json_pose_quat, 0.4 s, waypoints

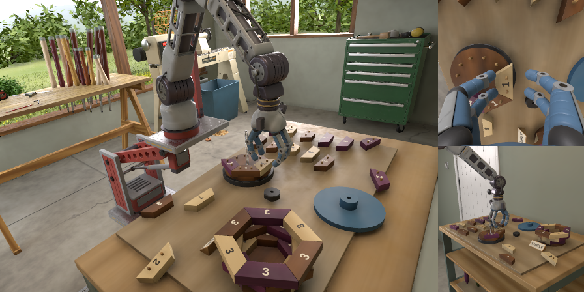R 807 -120 86, -1 1 -100, 100 1 -1, 50, tips 18 -33 146, 18 33 146, -18 32 146, -18 -32 146. Base. Camera 1175 -736 472, -61 67 -43, 76 64 -8
{"arm": {"position": [0.807, -0.120, 0.086], "rotation": [0.008, -0.702, -0.712, 0.002], "gripper": 0.050, "thumb": [0.018, -0.033, 0.146], "index": [0.018, 0.033, 0.146], "middle": [-0.018, 0.032, 0.146], "ring": [-0.018, -0.032, 0.146]}, "base": [0.000, 0.000, 0.000]}

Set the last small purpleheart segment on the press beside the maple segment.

{"arm": {"position": [0.894, -0.010, 0.105], "rotation": [0.006, -0.739, -0.674, 0.004], "gripper": 0.051, "thumb": [0.018, -0.034, 0.146], "index": [0.018, 0.034, 0.146], "middle": [-0.018, 0.033, 0.146], "ring": [-0.018, -0.033, 0.146]}}
